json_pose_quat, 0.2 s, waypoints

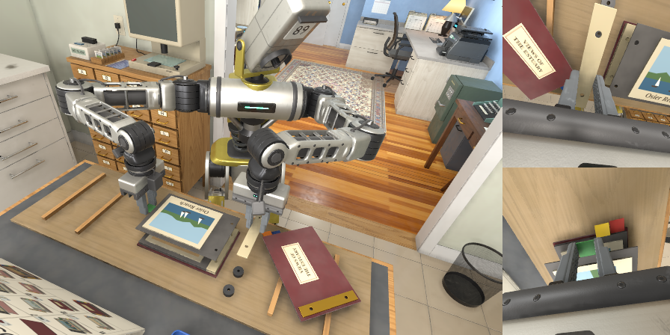R 363 -291 85, 0 -1 -100, -91 42 0, 25. L 475 -17 141, 0 0 -100, -41 -91 0, 23. Base. Camera 911 -102 626, -80 11 -59, 7 99 9
{"right": {"position": [0.363, -0.291, 0.085], "rotation": [0.001, 0.540, -0.842, 0.003], "gripper": 0.025}, "left": {"position": [0.475, -0.017, 0.141], "rotation": [0.002, -0.978, 0.210, 0.000], "gripper": 0.023}, "base": [0.000, 0.000, 0.000]}

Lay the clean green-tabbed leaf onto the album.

{"right": {"position": [0.360, -0.291, 0.080], "rotation": [0.000, 0.540, -0.842, 0.002], "gripper": 0.000}, "left": {"position": [0.474, -0.017, 0.141], "gripper": 0.000}}
